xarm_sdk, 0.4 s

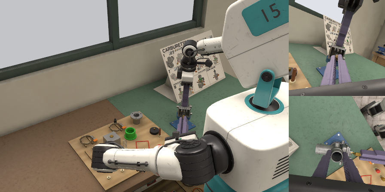R 535 -101 142, 0 0 -100, -78 62 0, 34. L 463 -45 102, 78 -62 0, -56 -71 42, 7. Base. Camera -355 613 914, 73 -41 -55, -49 -87 1
right.set_servo_cartesian([535.4, -101.2, 141.6, 179.9, 0.1, -128.4])
right.set_gripper_position(228)
left.set_servo_cartesian([463.3, -44.8, 101.7, 90.0, -64.9, 51.7])
left.set_gripper_position(49)
base.move(0.0, 0.0, 0.0)

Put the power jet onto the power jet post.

right.set_servo_cartesian([535.5, -101.4, 141.8, 179.8, 0.1, -128.4])
right.set_gripper_position(1)
left.set_servo_cartesian([468.2, -48.4, 99.6, 89.9, -64.9, 51.7])
left.set_gripper_position(0)
base.move(-0.1, 0.0, 0.0)
